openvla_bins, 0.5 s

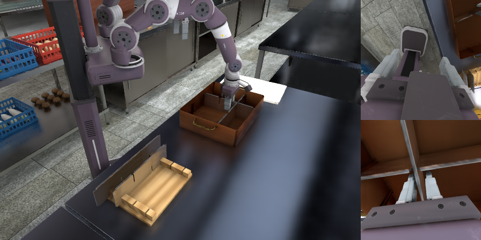R 234 -68 1212, 2 79 61, -55 52 -66, 24. L -2 -413 1196, -1 82 57, 38 53 -76, 94. Base. Camera 685, 1 -82 -57

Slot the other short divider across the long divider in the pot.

127 80 93 128 129 129 73 128 128 128 128 128 128 255 128 128 128
